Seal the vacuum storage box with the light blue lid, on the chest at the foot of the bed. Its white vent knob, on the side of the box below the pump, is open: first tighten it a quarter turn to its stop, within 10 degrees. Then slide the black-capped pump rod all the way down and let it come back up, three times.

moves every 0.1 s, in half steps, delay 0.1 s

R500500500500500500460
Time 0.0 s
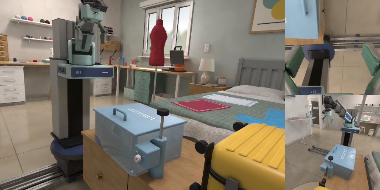C511 R447484440500600500427500432096e438436462

R505514495505502497500
R515534485512506493500
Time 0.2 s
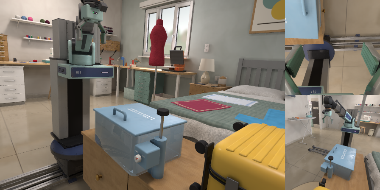C511 R448484440500600500427500432089e438436462

R524562474524510488500
R534584462532516484500
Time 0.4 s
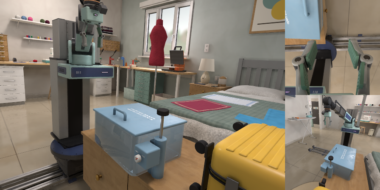C511 R449487439502600504426504433056e439438460

R538598455538518482500
R543604452539520480500
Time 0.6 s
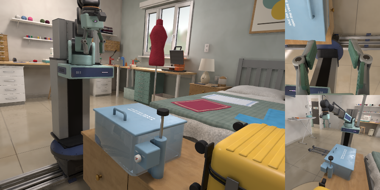C511 R452495436507599513423514437056e439443453

R543606452541520478500
R543608452541520478500
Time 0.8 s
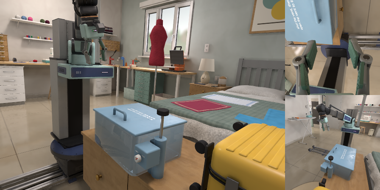C511 R455504432514596524421525444056e439451443

R541608451541518478500
R541608449539518480500
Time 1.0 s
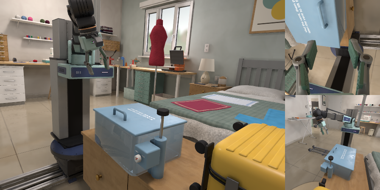C511 R459513428521591535420537453056e439461434

R541606449539520480500
R543606450539520480500
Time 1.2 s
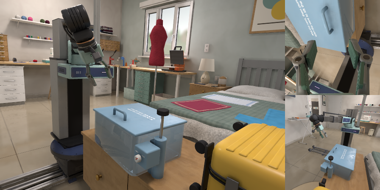C511 R462522423528585544420546462056e439472425

R543606450541520478500
R541606449541520478500
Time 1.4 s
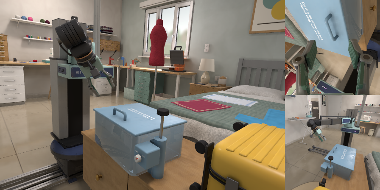C511 R466531419536578551421555472056e438483416

R541606449539520478500
R541606449539520480500
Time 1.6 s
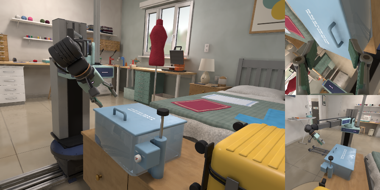C511 R469540415544568558424563484056e438495408

R543606450539520480500
R543604450541520480500
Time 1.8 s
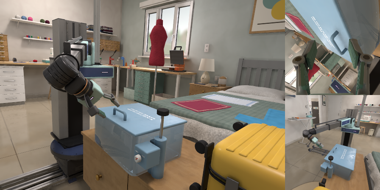C511 R473548411551559563427568496056e438508401

R543604452541520480500
R543602452541520478500
